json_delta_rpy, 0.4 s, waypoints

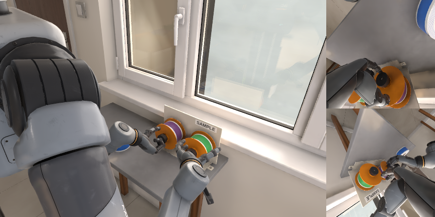R 517 -139 168, 99 16 1, -14 86 -48, 96, tips 17 -20 118, 30 112 119, 6 114 120, -19 113 117. L 518 82 98, 99 15 -2, -5 44 90, 38, tips 17 -12 123, 27 -89 125, 6 -44 75, -13 -40 67. Camera 0 -519 684, 58 65 -49, 76 -65 2

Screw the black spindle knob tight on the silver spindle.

{"right": {"position": {"x": -0.3, "y": 5.7, "z": 1.2}, "rotation": {"roll": -0.2, "pitch": -0.1, "yaw": 0.3}, "thumb": {"thumb_x": -0.1, "thumb_y": 0.0, "thumb_z": 0.0}, "index": {"index_x": 0.2, "index_y": 0.0, "index_z": 0.0}, "middle": {"middle_x": 0.0, "middle_y": 0.6, "middle_z": -0.4}, "ring": {"ring_x": 0.3, "ring_y": -0.2, "ring_z": 0.2}}, "left": {"position": {"x": -1.3, "y": 20.7, "z": -11.0}, "rotation": {"roll": 1.2, "pitch": -0.2, "yaw": 0.8}, "grip": 0.29, "thumb": {"thumb_x": 0.1, "thumb_y": 0.1, "thumb_z": 0.0}, "index": {"index_x": -2.2, "index_y": 19.7, "index_z": -1.5}, "middle": {"middle_x": 0.0, "middle_y": -0.2, "middle_z": -0.7}, "ring": {"ring_x": 0.0, "ring_y": 0.0, "ring_z": 0.1}}}
